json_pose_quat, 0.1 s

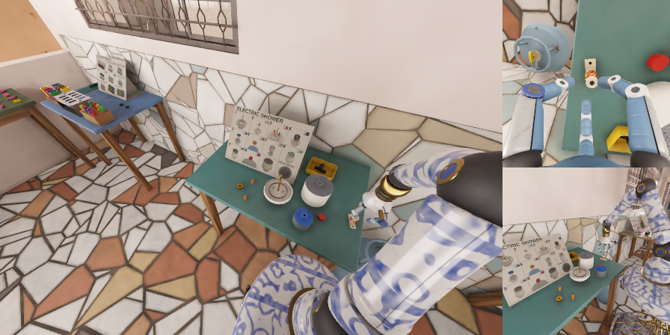R 454 -149 889, 0 1 -100, 49 87 1, 41, tips 0 -29 147, 25 14 146, -25 14 147. Base. Camera 14 177 1528, 63 22 -75, 33 -94 0
{"arm": {"position": [0.454, -0.149, 0.889], "rotation": [0.001, -0.251, -0.968, -0.003], "gripper": 0.041, "thumb": [0.000, -0.029, 0.147], "index": [0.025, 0.014, 0.146], "middle": [-0.025, 0.014, 0.147]}, "base": [0.000, 0.000, 0.000]}

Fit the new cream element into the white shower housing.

{"arm": {"position": [0.453, -0.145, 0.890], "rotation": [0.001, -0.243, -0.970, -0.003]}}
